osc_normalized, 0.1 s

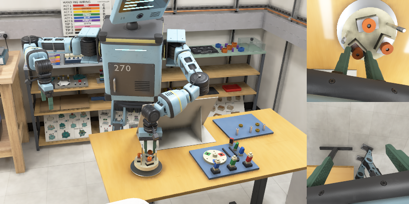R 304 -431 225, 0 -1 -100, -81 -58 1, 110. L 511 131 89, 0 0 -100, 11 -99 0, 30. Base. Camera 1931 187 1074, -89 -3 -45, -4 100 2

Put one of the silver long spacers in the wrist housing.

[0.000, 0.000, 0.000, 0.000, 0.000, 0.000, -1.00, -0.003, 0.009, 0.063, 0.000, 0.000, 0.000, 0.46, 0.000, 0.000, 0.000]
